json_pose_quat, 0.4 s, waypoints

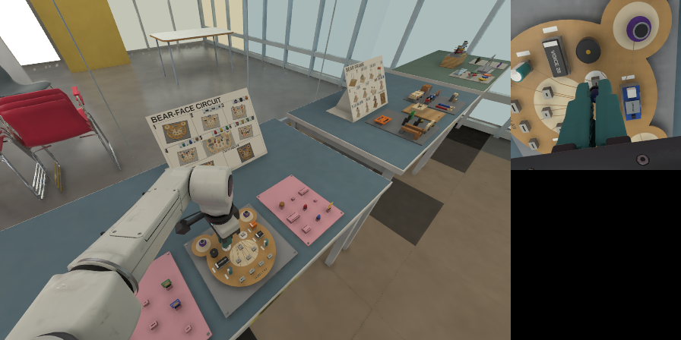R 782 28 61, 0 0 -100, 100 0 0, 8. Base. Camera 507 142 584, 57 -47 -67, -63 -78 0
{"arm": {"position": [0.782, 0.028, 0.061], "rotation": [0.001, -0.706, -0.708, 0.002], "gripper": 0.008}, "base": [0.000, 0.000, 0.000]}

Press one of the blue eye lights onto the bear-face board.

{"arm": {"position": [0.782, 0.028, 0.054], "rotation": [0.000, -0.706, -0.708, 0.001], "gripper": 0.000}}
